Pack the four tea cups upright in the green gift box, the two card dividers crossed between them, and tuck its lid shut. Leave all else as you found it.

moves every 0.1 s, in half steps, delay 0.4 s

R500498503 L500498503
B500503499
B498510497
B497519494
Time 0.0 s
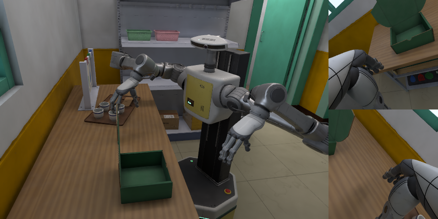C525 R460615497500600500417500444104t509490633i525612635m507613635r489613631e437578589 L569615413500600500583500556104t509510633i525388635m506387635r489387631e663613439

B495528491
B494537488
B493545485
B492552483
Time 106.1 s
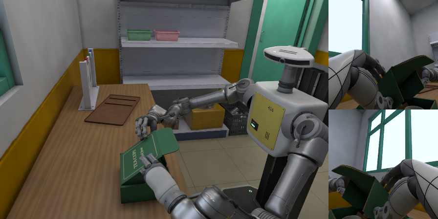C525 R491621437505544410450423459042t514521634i526581635m507579635r489544570e537641568 L498621396473544586561577480043t514479634i526420635m507421635r489456570e594662375

R495492519501500496500 L462512496494504495500
R495490519501500496500 L467512497494504495500
R496490518501500496500 L477512500495502496500t500499500r500500502
R497494513 L492514501
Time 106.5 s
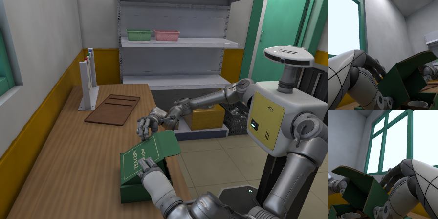C525 R491622439504543410453421460042t514521634i526580635m507579635r489544570e538643569 L495624395474544586557579477042t514478634i526420635m507421635r489456570e592662376

R498496509i500499500 L499512502
Lt499503501i500502500
Rr500500502 Lt499505501
Lt499506501i499504499
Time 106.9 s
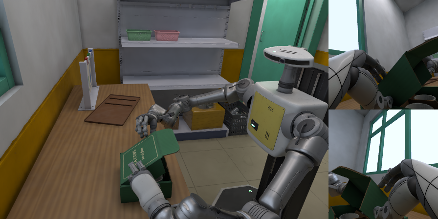C525 R490621442505544410451423460041t514522634i526580635m507579635r489544570e538639573 L489627394478548585559576472040t514476634i526420636m507421635r489456570e586656376

Lt499507501
Lt499508501i499505499
Lt498509501
Lt498510501i499505500
R503500500
Lt498511501i499505500
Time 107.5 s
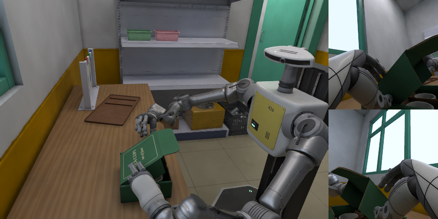C525 R489620443505544410451423460041t514522634i526579635m507579635r489543572e537638574 L489628394477548585559576472038t515473634i526419635m507420635r489456572e586656376

Lt498511501i500505499
Lt498512501i500505499
R500496503501502498500t500501500i500498500m500498500 Lt498512501i500505499
R503486510504504495500t501505500i500495500m500495500 L500506503t498513501
R505470514509506492500t501508500i500491500m500492500
R507450508518508486500t502510500i500490500m500490500 Lt498514501i499505499
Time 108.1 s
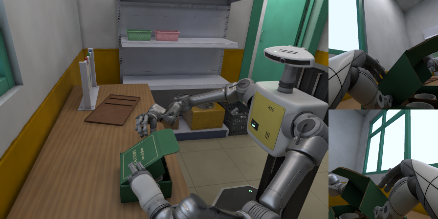C525 R490620442505544410451423460041t514522634i526579635m507579635r489544572e537639573 L489627394477548584559576472038t514475634i526420636m507420635r489456572e586655376

R510436497525510484500t502510500m500490500
R513436487528512484500t501508500i500495500m500495500 Lt498514501
R516442477528512484500t500502500i500496500m500497500e469414475 Lt498514501i500504500
R522450466526516483500t500502500e470418461 Lt498515501
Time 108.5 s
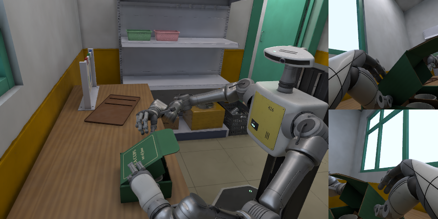C525 R490616444504548413446428457029t515527634i526573635m507573635r489544572e538638575 L488627394477549584559576472039t514475634i526421635m507420635r489456572e586655376

R525456461525520484500t500499500i500499500m500498500r500500499e474432446
R531466458525522487500i500499500m500499500r500500499 Lt497515501
R536474454523524490500t499500500
R540482452520528490500 Lt497516500
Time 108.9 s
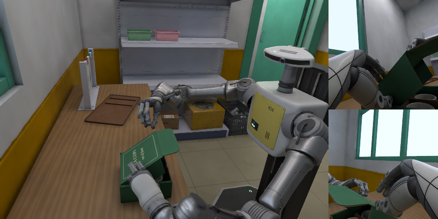C525 R493604441504564424433445450014t516535634i526566635m507566635r489544572e532623572 L488627394477549584559576472039t514476634i525422635m507420635r489456572e586655376

R543488452519530492500r500500501 Li500503499
R545494452519530495500r500500501
R547498453518530496500t500501500 Li500502499
R546504455517530498500e504452414 Lt497517501
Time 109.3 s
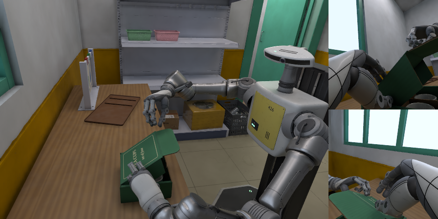C525 R499598432499576435420461455013t516535634i526564635m507564635r489544571e527609559 L488627394477548584559576472039t514476634i526422636m507420635r489456572e586655376

R544508461515530497500t500501500
R535510472514526495500 Li500502500
R524512483512518497500 Lt497518500
R512508494
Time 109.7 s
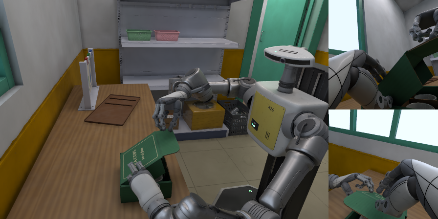C525 R509598422489584447410470470013t516535634i526564635m507564635r489543572e525600540 L488627394477548584559576472039t514476634i526422635m507420635r489456572e586655376

Lt497519500
R500498503500502500500
hold
R500500500500500500500 Lt497519500i499501500
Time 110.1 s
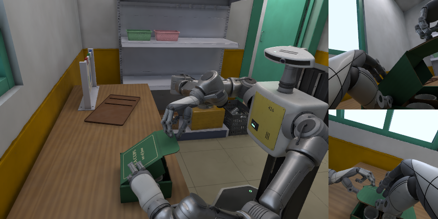C525 R515600416483589458405474483012t516536634i526564635m507564635r489544572e527592525 L488627394477548585559576472039t514476634i526421635m507420635r489456572e586655376

R500502500 Lt497521500i499499500m500499500
R503512502 L502510501t496522500
R506524502499500502500 L502512501i500499500
R509530502493498512500 Lt496523500i500499500
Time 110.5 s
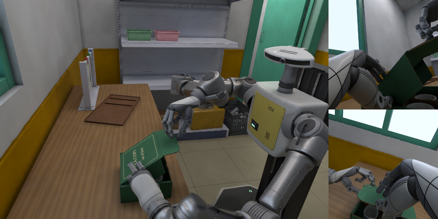C525 R515600416483589458405474484012t516536634i526564635m507564635r489544572e527592523 L488627394477548585559576472040t514476634i526422635m507420635r489456572e586655376

R511530499487496523500 Li501499500
R510528500483496528500 Lt496524500
R508526499482494529500 Lt496525500
R507526498482492532500e498544519
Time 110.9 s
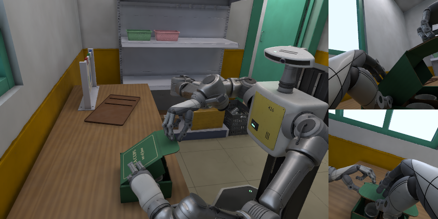C525 R516604416481589457405472484012t516536634i526564635m507565635r489544572e527594524 L488627394477548585559576472041t514476634i525420635m507420635r489456572e586655376

R504528495481492531500e499540517 Lt496526499
R502528494482492529500t500501500 Lt496526499
R499532494482490529500t500502500m500501501 Lt496527499
R492536494487492530500
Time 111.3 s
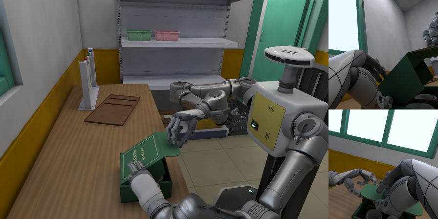C525 R517609416465577446414451485012t516536634i526564635m507564635r489544572e527603527 L488627394477548584559576472041t514477634i526420635m507419635r489456572e586655376

R487540495491496531500t501504500 Lt496526499
R479542494493498525500e505532507 Lt496525499
R475540493495498519500t501503500 Lt496524499
R477536494497498513500t500500499m500503502
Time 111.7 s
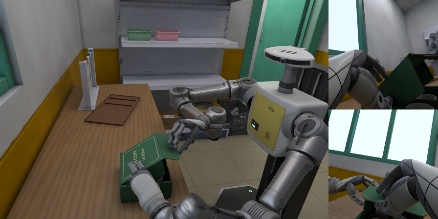C525 R518614414453560435429431488014t516534635i526564635m507564635r489544572e527612531 L488627394477548584559576472042t514477633i526420635m507419635r489456572e586655376

R482530496498500509500t500499500
R490516500499500504500m500504502 Lt496523500
Lt496522500
R496502499 Lt497521500
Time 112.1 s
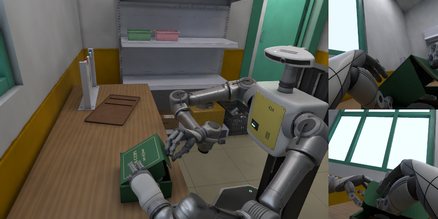C525 R513621413444548432443419490009t516538635i526564635m507563634r489544572e527619533 L488627394477548584559576472042t514477633i526420635m507419635r489456572e586655376

Lt497520500
R496502499 Lt497519500
R496508502499500504500 L499510507488502499500t497518500
R499516502497500513500 L500508513475506496500t497517500
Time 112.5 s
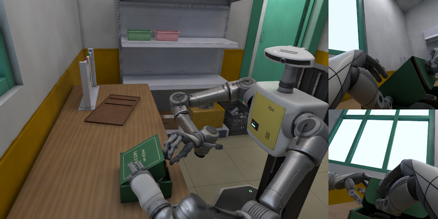C525 R512624413443545432445417490011t516537635i526564635m507565635r489544572e528622533 L488627394477548584559576472042t514477633i526420635m507419635r489456572e586655376

R499518502497500513500e502508497 L499508514468508495500t497517500
R499514502500500510500e501504498 L499508514465508496500t497516500
R499512502499500507500e503510500 L500508516465506496500t497515500
R499516502m499500500e503512500 L500508516467506494500t496521501
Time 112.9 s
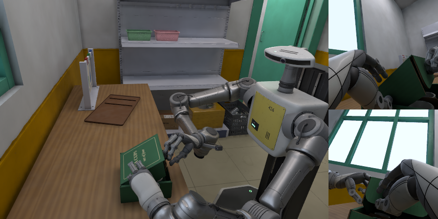C525 R512625413441543431448415491012t516537635i526564635m507566636r489544572e528623533 L488627394479553582559574467041t514476632i526420635m507419635r489456572e586654375

R499518502e503510500 L499510514468508495500t498513503i500501500r500500499
R499520502e503510500 L500510516467508497500t498511503
R499518502 L502514514467506494500t498509503r500500498
R500516503m500501501 L500516513468506495500
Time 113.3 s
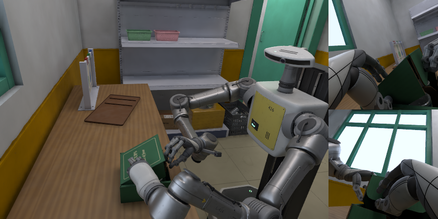C525 R513628413439538431454411492012t516537635i526564635m507566636r489544572e529625533 L488628397485573567559561447042t514477631i526419635m507419635r489456572e583647372

R500508503 L501516508478506496500
Rm501503501
L502516504
Rm501504501
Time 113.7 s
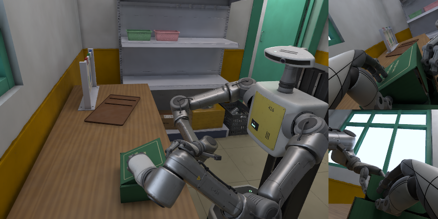C525 R513632413439538431454411492011t516537635i526564635m506563635r489544572e529627533 L488629398490587548557544431042t514477633i526418635m507419635r489456570e579639371

Rm500505502
Rm500505502
R506496502m500506503
R522496504
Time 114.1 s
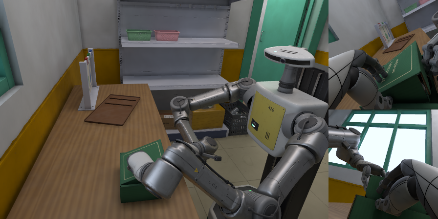C525 R513633413439538431454411492010t516536635i526564635m507562634r489544572e530628533 L488629398492590544556540428042t514477633i526417635m507419635r489456570e578637370

R526494505
R515496504m500503501
Rm500498499
Rm500497498
hold
